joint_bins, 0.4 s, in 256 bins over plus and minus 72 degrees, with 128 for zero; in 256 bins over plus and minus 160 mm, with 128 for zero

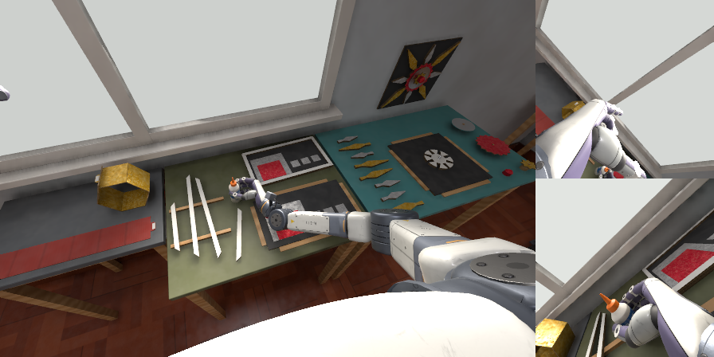R joints 33 27 -77 69 -85 -32 -138, 616 -51 68, 47 87 -17, 88 -47 0, 29, tips 16 23 124, 20 67 125, 3 67 126, -13 68 121, -28 62 109. L joints 27 76 5 138 68 -59 131, 480 234 574, 51 -84 -19, -79 -54 28, 72, tips 15 12 123, 15 -106 124, 6 -44 74, -10 -40 66, -21 -39 59. Torso joints 801. Base. Camera 122 -23 726, 59 -19 -78, -30 -95 0

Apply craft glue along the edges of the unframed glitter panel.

128 132 131 139 142 130 116 38 128 128 128 128 128 128 128 128 128 128 128 128 128 128 128 128 128 129 128 128 128 128 190 128 128 128 128 128 128 128 128 128 128 128 128 128 128 128 128 128 128 128
